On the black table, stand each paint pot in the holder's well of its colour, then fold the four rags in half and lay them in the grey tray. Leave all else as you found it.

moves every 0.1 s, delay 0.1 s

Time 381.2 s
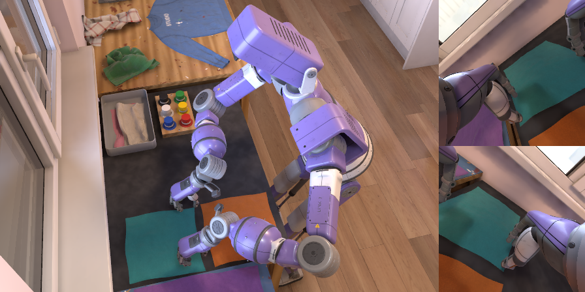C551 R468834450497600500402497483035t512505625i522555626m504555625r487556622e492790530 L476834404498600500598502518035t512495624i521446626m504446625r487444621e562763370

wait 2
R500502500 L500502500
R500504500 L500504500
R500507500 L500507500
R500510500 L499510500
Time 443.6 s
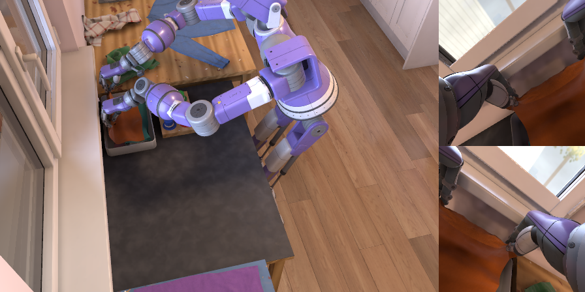C551 R385818581469595493407468481000t514538624i521548625m504546625r487547621e471770647 L394817537468595493593533519000t514464626i521451625m504454625r487453621e487768494

R508504502501500496500 L509504502501500495500
R511505502501500494500 L511505503501500494500
R512506502502500493500 L512505503501500494500
R512506503502500493500e499494503 L512506502501500493500
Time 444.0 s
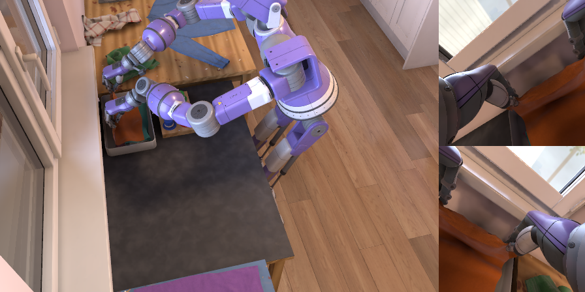C551 R390820582476597495405476480000t514538624i521549625m504546625r487547621e471769648 L399820538476597495595525520000t514464626i522451625m504454625r487453621e488768493

R512507503502500493500 L512507503502500493500e500497498
R512507503501500493500 L512507502502500493500
R512508502501500493500 L512507502501500493500
R512508503502500493500 L512509502501500492500
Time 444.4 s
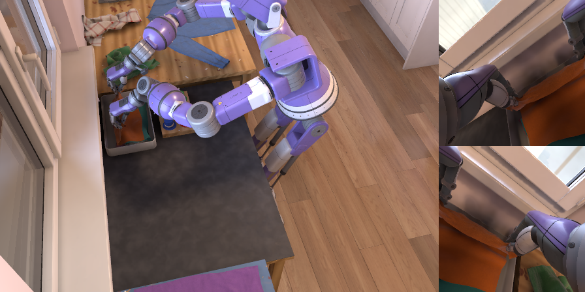C551 R395823583486599497403485480000t514539624i521549625m504546625r487547621e471767649 L404823539485599497597515520000t514463626i522451625m504454625r487453621e488767492

R512508502502500493500 L511509503502500492500
R511509502501500493500 L511509503502500493500
R510510502501500493500 L510509502501500494500
R509511503502500493500 L509511502501500494500
